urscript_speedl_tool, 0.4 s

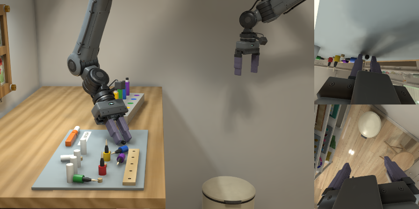R 366 297 1732, 0 100 0, 77 0 64, 94. L -101 409 1202, 44 70 -56, 79 0 62, 24. Base. Camera 437, 0 25 97, 100 0 0

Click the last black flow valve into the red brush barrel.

speedl(in_tool([0.000, 0.000, 0.000, 0.00, 0.00, 0.00]), a=5) # right
rq_move(0) # right
speedl(in_tool([0.000, 0.000, 0.000, 0.00, 0.00, 0.00]), a=5) # left
rq_move(255) # left
set_base([0.000, 0.000, 0.000])
